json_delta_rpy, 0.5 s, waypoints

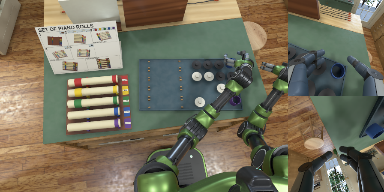R 601 -524 70, 66 17 -74, 12 94 32, 17, tips 0 -18 145, 12 17 147, -12 16 147. L 669 -324 118, 80 7 -59, 15 -98 9, 56, tips 0 37 145, 12 -36 146, -12 -36 147. Base. Camera 160 245 1194, 30 -3 -95, -13 -99 0

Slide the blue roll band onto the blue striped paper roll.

{"right": {"position": {"x": 0.0, "y": -0.2, "z": -0.3}, "rotation": {"roll": -0.1, "pitch": 0.0, "yaw": 0.0}, "thumb": {"thumb_x": 0.0, "thumb_y": 0.4, "thumb_z": 0.6}, "index": {"index_x": 0.0, "index_y": -0.1, "index_z": 0.0}, "middle": {"middle_x": 0.0, "middle_y": 0.3, "middle_z": 0.1}}, "left": {"position": {"x": -18.0, "y": -24.4, "z": -74.5}, "rotation": {"roll": 5.7, "pitch": -1.9, "yaw": -3.0}, "thumb": {"thumb_x": 0.0, "thumb_y": 0.2, "thumb_z": 0.0}, "index": {"index_x": 0.0, "index_y": 0.5, "index_z": 0.0}, "middle": {"middle_x": 0.0, "middle_y": -0.5, "middle_z": 0.0}}, "base": {"forward": 0.0, "left": -0.1, "turn_left": 0.0}}
